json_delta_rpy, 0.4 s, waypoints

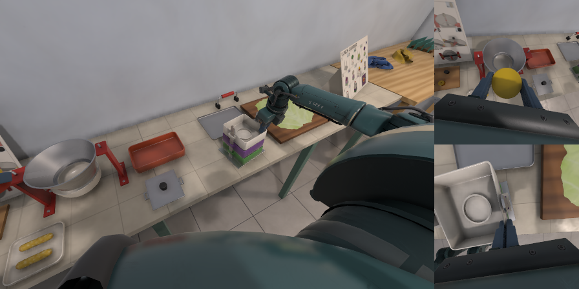R 478 -460 131, 21 2 -98, 14 -99 1, 3. L 493 275 305, 66 -26 -71, -37 -93 0, 56. Base. Head -29 47. Camera 99 -39 613, 60 -33 -73, -48 -87 0

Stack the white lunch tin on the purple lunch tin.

{"right": {"position": {"x": -0.1, "y": 0.2, "z": -2.8}, "rotation": {"roll": 0.3, "pitch": 0.2, "yaw": 0.8}, "grip": 0.16}, "left": {"position": {"x": -0.5, "y": -0.1, "z": 0.4}, "rotation": {"roll": -0.3, "pitch": -0.1, "yaw": 0.7}, "grip": 0.49}, "base": {"forward": -0.3, "left": -0.5, "turn_left": 0.0}}
